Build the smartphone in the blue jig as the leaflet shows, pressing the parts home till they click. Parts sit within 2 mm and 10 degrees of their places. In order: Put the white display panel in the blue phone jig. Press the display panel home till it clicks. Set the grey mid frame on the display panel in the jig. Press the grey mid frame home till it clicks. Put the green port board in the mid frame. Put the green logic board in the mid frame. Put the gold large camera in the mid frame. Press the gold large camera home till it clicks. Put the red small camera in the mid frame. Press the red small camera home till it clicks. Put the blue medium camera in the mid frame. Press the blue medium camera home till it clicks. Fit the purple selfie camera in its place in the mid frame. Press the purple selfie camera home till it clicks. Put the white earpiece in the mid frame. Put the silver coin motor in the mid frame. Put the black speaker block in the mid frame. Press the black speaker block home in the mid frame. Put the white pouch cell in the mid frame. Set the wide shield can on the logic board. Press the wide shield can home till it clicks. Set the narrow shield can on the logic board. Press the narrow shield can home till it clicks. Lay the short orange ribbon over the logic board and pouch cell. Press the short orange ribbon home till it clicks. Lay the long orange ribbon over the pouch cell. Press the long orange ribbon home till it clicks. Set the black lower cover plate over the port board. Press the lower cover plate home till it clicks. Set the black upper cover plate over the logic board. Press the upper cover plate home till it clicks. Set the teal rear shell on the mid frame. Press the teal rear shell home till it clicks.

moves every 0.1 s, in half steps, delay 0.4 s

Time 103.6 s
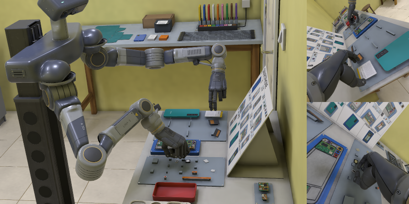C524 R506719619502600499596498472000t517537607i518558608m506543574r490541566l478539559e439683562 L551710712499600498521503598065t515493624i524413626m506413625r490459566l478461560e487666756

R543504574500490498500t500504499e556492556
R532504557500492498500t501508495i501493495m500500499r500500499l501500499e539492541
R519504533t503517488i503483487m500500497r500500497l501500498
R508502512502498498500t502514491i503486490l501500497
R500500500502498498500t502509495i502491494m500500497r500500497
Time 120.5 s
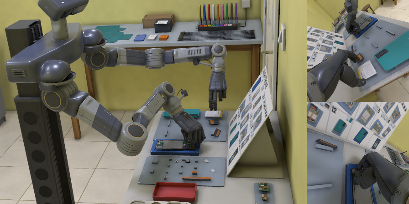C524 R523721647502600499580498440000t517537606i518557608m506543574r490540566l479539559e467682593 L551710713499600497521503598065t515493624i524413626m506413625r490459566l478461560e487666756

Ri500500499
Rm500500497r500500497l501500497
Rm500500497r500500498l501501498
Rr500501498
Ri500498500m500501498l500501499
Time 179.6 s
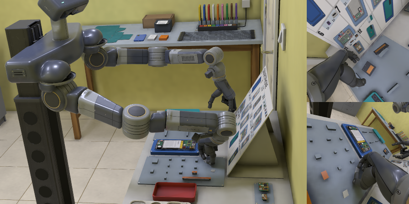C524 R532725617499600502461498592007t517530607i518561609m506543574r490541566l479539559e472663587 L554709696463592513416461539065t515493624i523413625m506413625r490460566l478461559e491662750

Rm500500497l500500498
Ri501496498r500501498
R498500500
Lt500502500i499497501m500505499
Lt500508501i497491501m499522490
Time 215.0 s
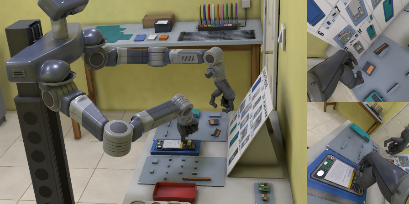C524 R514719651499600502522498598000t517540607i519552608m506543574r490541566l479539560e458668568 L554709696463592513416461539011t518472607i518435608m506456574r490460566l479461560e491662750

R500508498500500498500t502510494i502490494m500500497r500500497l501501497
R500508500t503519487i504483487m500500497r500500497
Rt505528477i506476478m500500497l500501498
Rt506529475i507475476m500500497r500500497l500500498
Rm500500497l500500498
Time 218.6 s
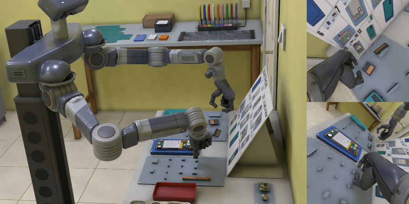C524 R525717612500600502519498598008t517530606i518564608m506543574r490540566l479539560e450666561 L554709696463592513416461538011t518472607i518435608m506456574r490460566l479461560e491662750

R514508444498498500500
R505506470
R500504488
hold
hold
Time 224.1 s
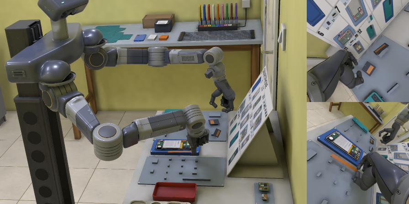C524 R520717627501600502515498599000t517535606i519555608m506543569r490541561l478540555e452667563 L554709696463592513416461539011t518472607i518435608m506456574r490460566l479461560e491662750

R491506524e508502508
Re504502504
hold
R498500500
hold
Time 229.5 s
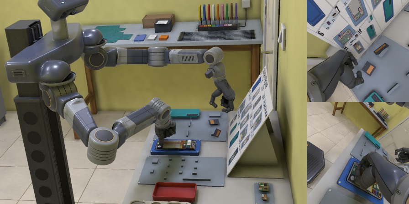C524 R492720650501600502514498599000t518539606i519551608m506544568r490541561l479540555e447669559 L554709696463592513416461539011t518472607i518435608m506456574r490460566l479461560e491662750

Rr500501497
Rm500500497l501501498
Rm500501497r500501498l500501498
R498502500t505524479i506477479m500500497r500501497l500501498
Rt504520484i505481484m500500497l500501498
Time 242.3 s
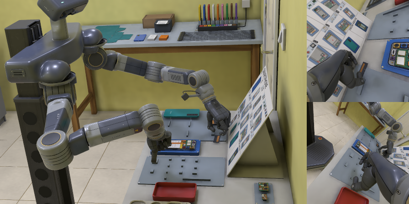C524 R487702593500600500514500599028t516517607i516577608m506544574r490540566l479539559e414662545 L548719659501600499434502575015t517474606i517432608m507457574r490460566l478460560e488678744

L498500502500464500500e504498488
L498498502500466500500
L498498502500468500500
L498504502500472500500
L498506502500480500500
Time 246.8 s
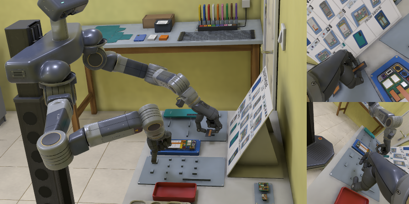C524 R487702593500600500514500599028t516517607i516577608m506544574r490540566l479539559e414662545 L534717657502600499404502528009t517471606i518437608m507457570r490459562l478460556e487681740

L395504482500494502500e497518466
L398504484500494502500e495520460
L410508487e493518458
L426510487502496500500e495516462
L452508492502496500500
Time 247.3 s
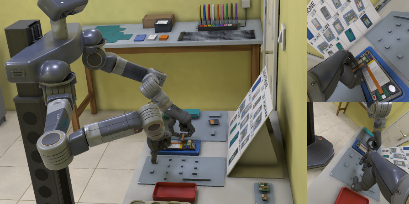C524 R487702593500600500514500599028t516517607i516577608m506544574r490540566l479539559e414662545 L506717652502600499403502523009t517471606i518437608m507457570r490459562l478460556e486685735

L476504497
L490504502
hold
hold
hold
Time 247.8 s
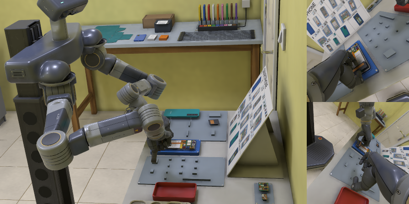C524 R486702593500600500514500599028t516517607i516577608m506544574r490540566l479539559e414662545 L490719649502600500402502519009t517471606i518437608m507457570r490459562l478460556e485689726

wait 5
L498502502498500500500
L498504502498500498500
L500504502498500498500
L500502502t500499500l500500499
Li500501500l500500499
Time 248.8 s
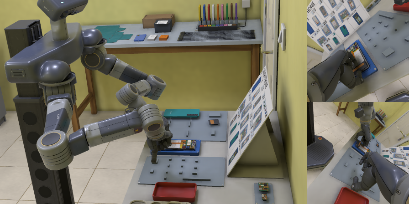C524 R487702593500600500514500599028t516517607i516577608m506544574r490540566l479539559e414662545 L489719649502600500402502519009t517471606i518437608m507457570r490459562l478460556e484690727

Lt500501500i500499500l500500501
Lt500503500i500498500l500500501
Lt500504500i500496500
L498500502t500502500i500496500m500500502r500500502l500500501
Lm500500503l500500502
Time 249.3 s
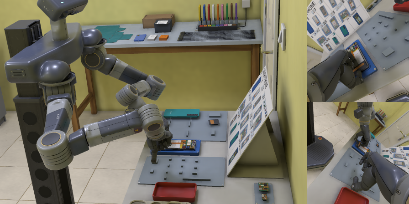C524 R486702593500600500514500599028t516517607i516577608m506544574r490540566l479539559e414662545 L489720649503600499402503519009t517471606i518437608m507457570r490459562l478460556e484690727

Lm500500503
Lm500500502r500500502l501500501
L498492502l501500501
L498486502t500496500i500505500m500499501r500501502
L500488502t500495500
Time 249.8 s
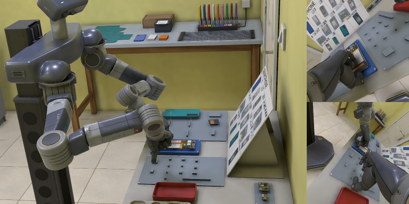C524 R486702593500600500514500599028t516517607i516577608m506544574r490540566l479539559e414662545 L489720649503600499402503519015t517475606i518432608m507457573r490459564l478461558e484690727

Li500505500
Lt500497500i500506500
Li501506500
Lt500498500i501506499
Lt500497500i501506500
Lt500496500i500505500
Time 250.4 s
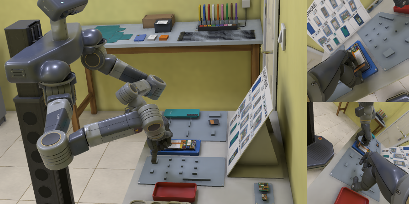C524 R487702593500600500514500599028t516517607i516577608m506544574r490540566l479539559e414662545 L490718649503600499402503519008t517470606i518438608m507456574r490460566l479461559e485690727

Lt500496500i500505500
Lt500496500
Lt500497500
Lt500497500
Lt500496500
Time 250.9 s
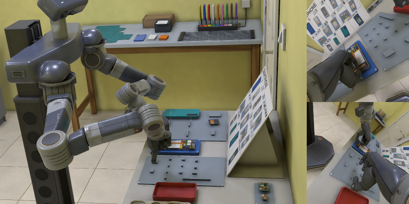C524 R487702593500600500514500599028t516517607i516577608m506544574r490540566l479539559e414662545 L490718649503600499402503519000t517465607i519447608m507456574r490460566l479461559e485690727

Lt500495500
Lt500499499i500501499
Lt501498498i501503498m500500498r500500498l500500499
Lm500500497l500500498
L498500502m500500497r500500497l500500497
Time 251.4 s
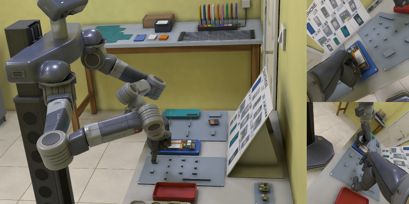C524 R487702593500600500514500599028t516517607i516577608m506544574r490540566l479539559e414662545 L490718649503600499402503519000t517460607i519448609m507456574r490460566l479461559e485690727

L498504502m500500497
L498508502r500499498
L498510504m500500498l500499499
L500510504r499499498
L500510504
L498514504t502486492i502512492
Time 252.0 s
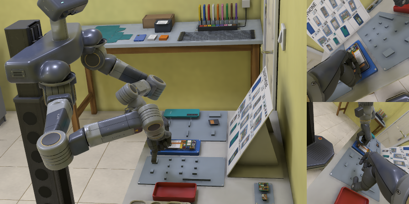C524 R487702593500600500514500599028t516517607i516577608m506544574r490540566l479539559e414662545 L489719649503600499402503519000t518460606i520449608m507456570r491460562l479461556e484690727

L498518504t504476483i505521483m500500499l501500499
L498520504502500502500t505471476i506525476m500500497r500499498l500500498
L498524504i506525477r500499497
L498528504m500500497l500499498
L498530504504500504500m500500497r500499498l501499498
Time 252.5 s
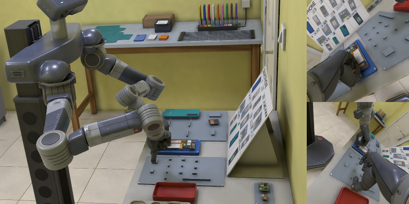C524 R486702593500600500514500599028t516517607i516577608m506544574r490540566l479539559e414662545 L490721649504600498402504519000t518460605i520450606m507456568r490459561l478460555e483691728

Lm500499498r500499498e500502504
Lm500499498l500500498
hold
L500526504
L500514504
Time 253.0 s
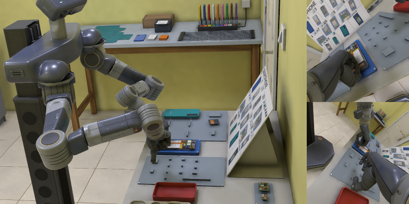C524 R486702593500600500514500599028t516517607i516577608m506544574r490540566l479539559e414662545 L489721649503600497402504519000t517459604i520449606m507456564r490458557l479458552e483691729

L500502504
L500494504
L500488504
L498488504i507527476
hold
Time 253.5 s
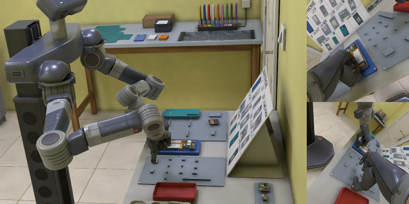C524 R487702593500600500514500599028t516517607i516577608m506544574r490540566l479539559e414662545 L489721649502600499402503520000t517458605i520449606m507455563r490457556l478459551e484690728

Lt506474476i507526476
Lt506475477i507525477
Li507526477
Lt505477480i506523480m500499498r500499498l500499499
Lt504481484i505520484m500499497l500499498
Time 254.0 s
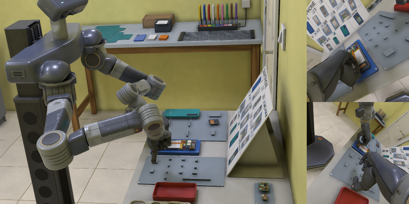C524 R487702593500600500514500599028t516517607i516577608m506544574r490540566l479539559e414662545 L490719649502600499402502519000t517457606i519448607m507455563r490457556l478459551e484690727

Lt503485488i504516488r500499498
Lt502489490i503512491m500499498r500499498l500499498
Lt502493493i503508494m500499498r500499498
L502498504500504500500t501496495i502505496m500500499
L508496510500510500500t500508501i500491501m500502504r500501501l501501503
L519492519500520500500t498522504i497474504m500504509r500504507l502504507
L535490529500530500500t496527505i495469505m499502513r500503513l502504511e499480574
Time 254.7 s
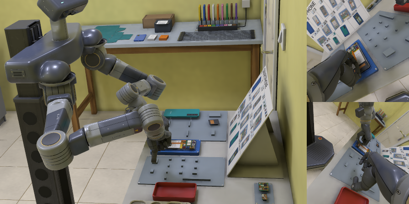C524 R487702593500600500514500599028t516517607i516577608m506544574r490540566l479539559e414662545 L490719650502600499402502519000t517459605i519449606m507453559r490456553l477457548e484690727

L549490540498534500500t498521502i496478502e493474594
L554492546498536500500i498491500m500499506r499499505l500500505
L556498546500538500500i499499499m500500503r500500502
L558500546500538500500m500500502
L558498546500536500500t500499500
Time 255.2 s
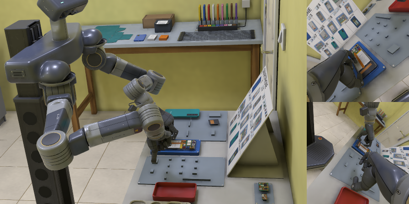C524 R487702593500600500514500599028t516517607i516577608m506544574r490540566l479539559e414662545 L497717655502600499408502540031t515485609i517420610m506457571r490460565l479461558e484686742

L558498546500536500500i500501500
L558500548500538500500
L558500548500538500500i500501500
L558498546500536500500e493472528
L556498546500536498500t501499500i500501500e500478514
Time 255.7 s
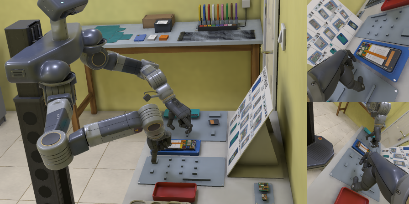C524 R486702593500600500514500599028t516517607i516577608m506544574r490540566l479539559e414662545 L514717668500600499428501569034t515487609i516419609m506457574r490460566l479461560e477679762

L556500546500538498500e504488504
L557500544500538500500t500499500
L559500544500538500500
L558504546500538500500
L553506542500538500500
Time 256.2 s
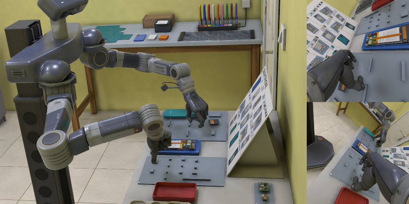C524 R487702593500600500514500599028t516517607i516577608m506544574r490540566l479539559e414662545 L530717681500600499456501590032t516486609i516420610m506456574r490460566l479461560e476673769

L545508538500538498500
L535508529500532498500
L519506517500520500500
L508504506500510500500
hold
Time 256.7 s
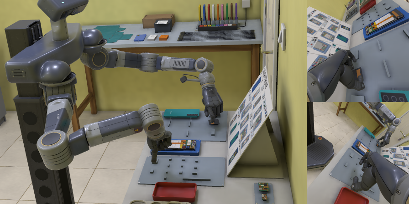C524 R487702593500600500514500599028t516517607i516577608m506544574r490540566l479539559e414662545 L546718692499600499490501599032t515485609i516420610m506456574r490460566l479461560e482672761

L498500502
hold
hold
L498500502
hold
hold
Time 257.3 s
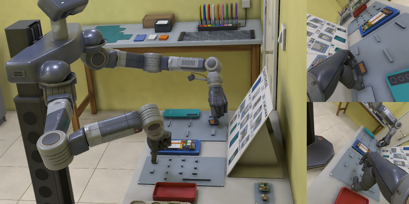C524 R487702593500600500514500599028t516517607i516577608m506544574r490540566l479539559e414662545 L549720694499600498499502600032t515485609i516420610m506456574r490460566l479461560e485671757

L498506500
L498512500500500498500
L496514500e502500498
L496510500
L498506500
L498506500
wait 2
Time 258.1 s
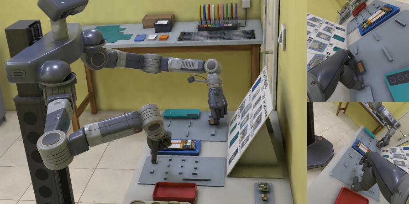C524 R487702593500600500514500599028t516517607i516577608m506544574r490540566l479539559e414662545 L548722694500600499499501600032t515485609i516420610m506456574r490460566l479461560e484672758

Lt501497498i501504498
Lt501495498i501505498
hold
Lt501495500i501505500
Li500505500
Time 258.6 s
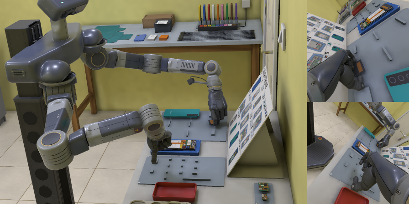C524 R487702593500600500514500599028t516517607i516577608m506544574r490540566l479539559e414662545 L548723694500600499499501600031t516485608i516421609m506456574r490460566l479461560e484672757

Lt500499499i500502499m500500499r500500499l500500499
Lm500500497r500500497l500500498
Ll500500497
Lm500500497r500500497
Lm500500498r500499498l500499498
hold
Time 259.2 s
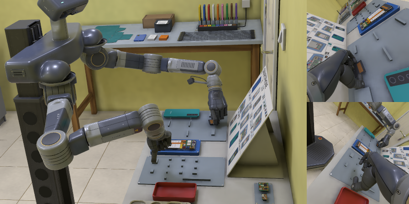C524 R487702593500600500514500599028t516517607i516577608m506544574r490540566l479539559e414662545 L548723694500600499499501600025t517482607i516425608m506456574r490460566l479461559e484672757

hold
L498494500
L498486500
L496478498
L490474492500502500500
L481476473500504500500
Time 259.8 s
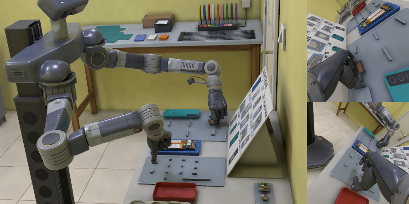C524 R487702593500600500514500599028t516517607i516577608m506544574r490540566l479539559e414662545 L548723694500600499499501600025t517481606i516425608m506456570r490459562l478460556e484672757

L470480455500506498500
L460488439500506498500e506498492
L452496430500506500500e508500486
L449498426500506500500e509504480
L449498424500508498500e511504476
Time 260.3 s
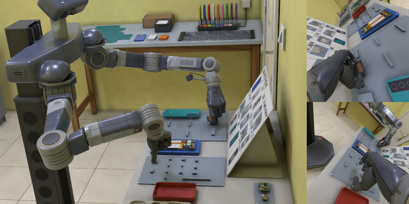C524 R487702593500600500514500599028t516517607i516577608m506544574r490540566l479539559e414662545 L545717688501600499502501600025t517481606i516425608m506456570r490459562l478460556e485671758

L451500424500508498500e513502472
L451500424500506500500e515502467
L451502426500506500500e513504464
L450504428498506498500e513504464
L456506436498506498500
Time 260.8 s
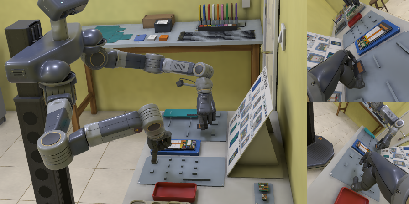C524 R486702593500600500514500599028t516517607i516577608m506544574r490540566l479539559e414662545 L532717667502600499509501600025t517481606i516425608m506456570r490459562l478460556e487671753

L464508449500506500500
L477508467500504500500
L488506486
L494502496500502500500
hold
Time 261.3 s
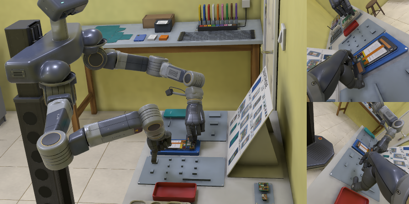C524 R486702593500600500514500599028t516517607i516577608m506544574r490540566l479539559e414662545 L520718649502600499515500599025t517481606i516425608m506456570r490459562l478460556e491672743

hold
hold
hold
hold
hold
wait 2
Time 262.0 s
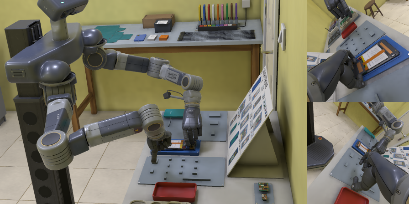C524 R487702593500600500514500599028t516517607i516577608m506544574r490540566l479539559e414662545 L518719647502600500516500599025t517481606i516425608m506456570r490459562l478460556e491672741

L498502502
L498504502
L500504502
L500504502t499499500m500500499
Lt499500500i500501500m500500499
Lt500501500i500499500m500500501
Lt499502500i500497500m500500501
Lt500504502i499496502
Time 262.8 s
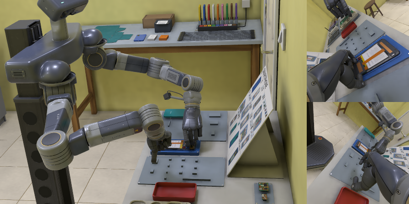C524 R486702593500600500514500599028t516517607i516577608m506544574r490540566l479539559e414662545 L518720646502600500516500599025t517481606i516425607m506456570r490459562l478460556e491673741

Li499497502
hold
Li499497501
L498500500i499496501
L498494500
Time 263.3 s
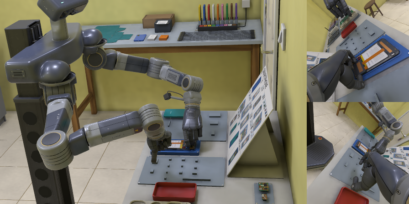C524 R486702593500600500514500599028t516517607i516577608m506544574r490540566l479539559e414662545 L518720647502600499516500599029t516484608i516423608m506456570r490459562l478460556e491673741

L498488500t500497498i500502500m500500504r500501504l501501504
L498488500t500496498i501504499
hold
Lt501495499i501504499
Lt500496500i500505500
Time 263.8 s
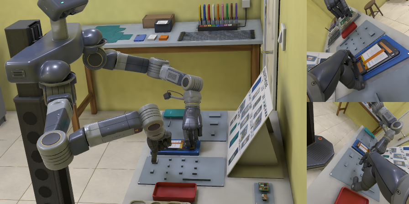C524 R487702593500600500514500599028t516517607i516577608m506544574r490540566l479539559e414662545 L519719647502600499516500599030t516484608i516421609m506457571r490459563l479460557e491672741

Li500505500
Lt500498500i500505500
Li501505500
Lt501498500i501505500
Lt501497500i501505500
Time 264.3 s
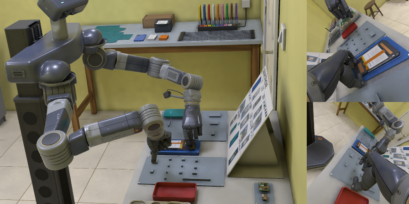C524 R487702593500600500514500599028t516517607i516577608m506544574r490540566l479539559e414662545 L518719646502600500516500599020t516478606i517429608m506456574r491460566l479461560e491672741

Lt500496500i500505500
Lt500496500i500505500
Lt500496500i500505500
Lt501496500i501505500
Lt501496500i501505500
